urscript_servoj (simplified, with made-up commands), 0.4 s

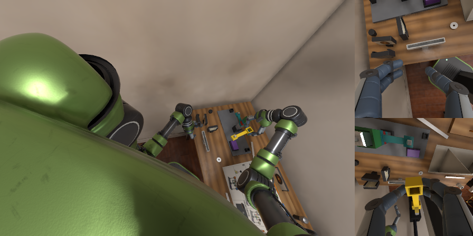R joints 1 20 89 37 -99 136, 556 -153 302, -28 6 -96, -51 -85 10, 26, tips 0 -21 144, 12 22 147, -12 22 147. L joints -1 -11 104 35 -109 29, 406 121 179, 32 -27 -91, -84 -52 -15, 46, tips 0 32 145, 12 -30 146, -12 -30 146. Torso joints 825. Base. Camera 84 36 1029, 35 25 -90, 58 -81 0
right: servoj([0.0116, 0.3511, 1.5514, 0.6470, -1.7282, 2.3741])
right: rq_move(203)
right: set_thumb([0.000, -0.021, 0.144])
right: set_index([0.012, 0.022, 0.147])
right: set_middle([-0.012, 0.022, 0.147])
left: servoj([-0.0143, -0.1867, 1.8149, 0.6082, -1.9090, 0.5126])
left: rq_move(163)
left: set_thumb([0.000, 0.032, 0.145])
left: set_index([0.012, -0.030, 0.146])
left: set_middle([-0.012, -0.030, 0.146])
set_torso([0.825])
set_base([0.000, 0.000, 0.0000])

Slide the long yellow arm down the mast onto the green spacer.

right: servoj([0.0323, 0.5767, 1.2308, 0.7001, -1.5095, 2.4992])
right: rq_move(233)
right: set_thumb([0.000, 0.003, 0.134])
right: set_index([0.012, 0.000, 0.139])
right: set_middle([-0.012, 0.000, 0.139])
left: servoj([-0.0141, -0.1881, 1.8166, 0.6083, -1.9091, 0.5122])
set_base([0.000, 0.000, 0.0006])
